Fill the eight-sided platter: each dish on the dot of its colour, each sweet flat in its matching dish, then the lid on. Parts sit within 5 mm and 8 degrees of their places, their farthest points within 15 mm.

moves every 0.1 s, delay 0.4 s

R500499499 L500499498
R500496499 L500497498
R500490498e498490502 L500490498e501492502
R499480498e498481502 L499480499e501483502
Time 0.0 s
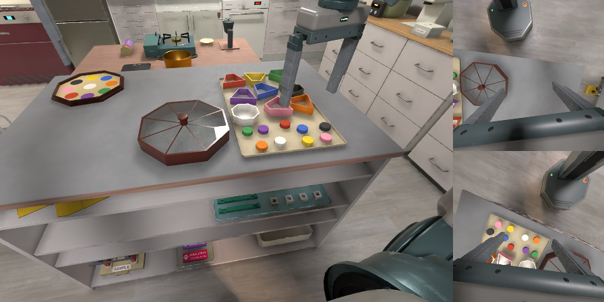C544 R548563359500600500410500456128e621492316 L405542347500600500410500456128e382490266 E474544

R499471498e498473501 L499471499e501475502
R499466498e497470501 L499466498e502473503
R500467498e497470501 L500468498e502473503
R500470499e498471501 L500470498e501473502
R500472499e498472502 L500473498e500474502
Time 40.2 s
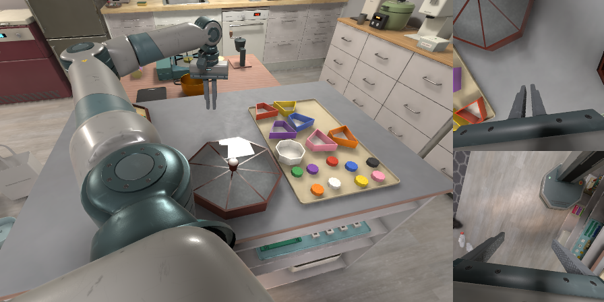C544 R633564189500600500453500588128e593493113 L488613427499600500400499503012e421552376 E562544

L587498493501492500500
L586498493501493500500
L586498493
L578502494501496499500e575500503
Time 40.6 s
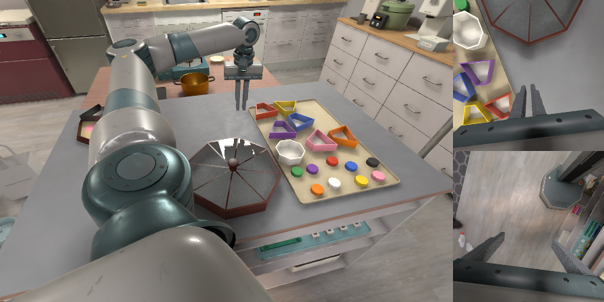C544 R632564188500600500453500588128e593493113 L517613425500600499400500493012e442553386 E562544

L566507494e565500499
L548514496
L529521497
L514521498
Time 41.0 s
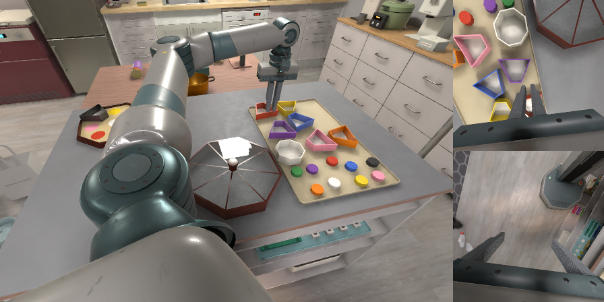C544 R632564188500600500453500588128e592493113 L545613423499600500401499485012e467553391 E562544

L505514499
hold
hold
hold
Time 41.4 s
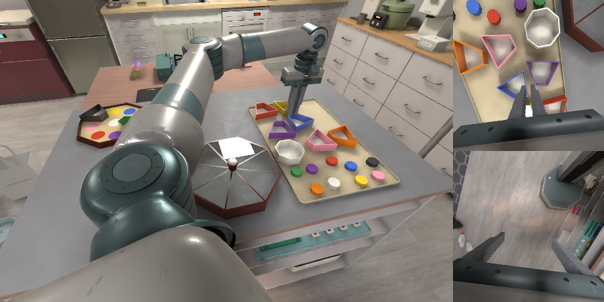C544 R632564188500600500453500588128e592493113 L563616422499600500402499483012e484553391 E562544

hold
hold
hold
L498499500
hold
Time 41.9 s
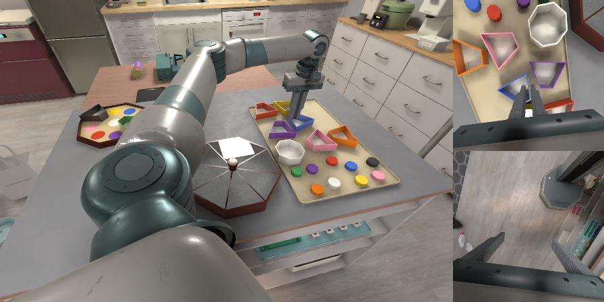C544 R632564188500600500453500588128e592493113 L565621422500600501402500483012e486555391 E562544

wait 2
L500504499
L500509499
L500514499
L499515499
L499514499
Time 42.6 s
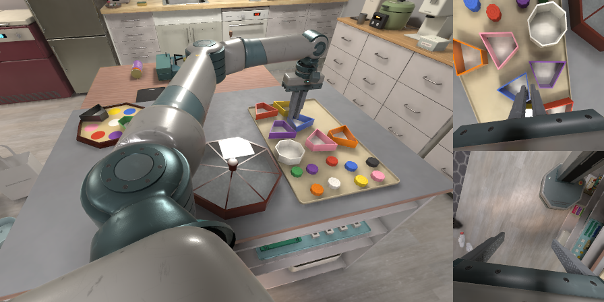C544 R632564188500600500453500588128e592493113 L565621422500600501402500483012e485555391 E562544

L499512499
hold
hold
hold
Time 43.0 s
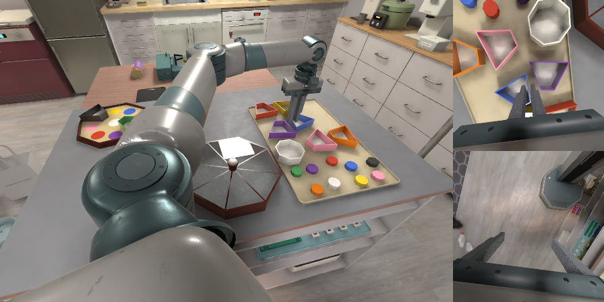C544 R632564188500600500453500588128e592493113 L565625422500600500402500483012e486557391 E562544

L499499499499500500496
hold
L499499499500500500496
L499499500500500500497
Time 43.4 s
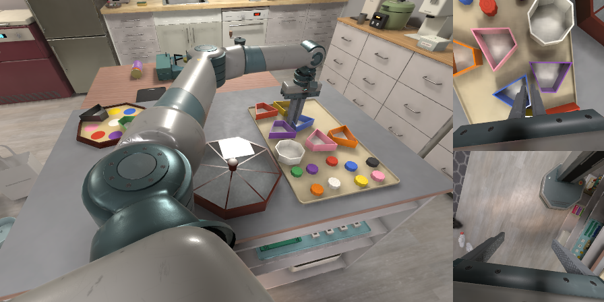C544 R632564188500600500453500588128e592493113 L565628422500600500402500483012e485558391 E562544

hold
L499499500
hold
L500499499500500500497
